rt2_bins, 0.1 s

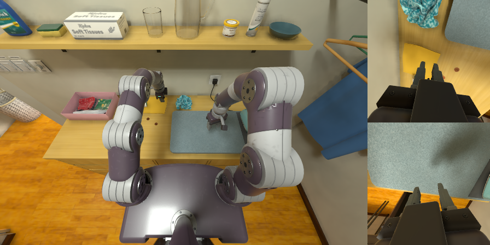R 384 -171 1058, 0 0 -100, 34 -94 0, 46. L 626 154 1031, 22 0 -98, -98 -1 -22, 20. Base. Head 0 57. Camera 13 2 1678, 54 0 -84, 0 -100 0

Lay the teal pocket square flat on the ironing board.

0 128 128 128 128 128 128 129 130 116 122 128 128 128 136 128 128 128 128 128
